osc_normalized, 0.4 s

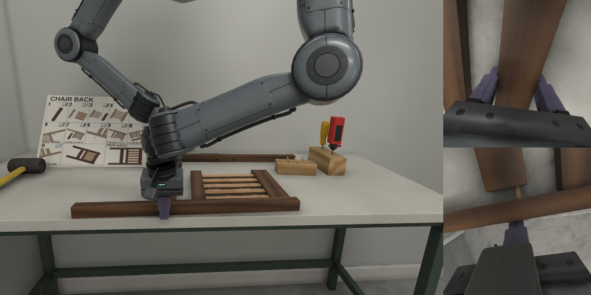R -58 13 18, 17 20 -97, 76 -65 0, 0. L 63 165 13, 0 0 -100, -77 64 0, 60. Base. Camera -413 -492 349, 72 65 -25, 67 -74 4

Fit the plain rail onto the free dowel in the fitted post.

[0.014, 0.015, 0.003, 0.000, 0.000, 0.000, 0.89, -0.008, -0.025, 0.000, 0.000, 0.000, 0.000, -0.06, 0.000, 0.000, 0.000]
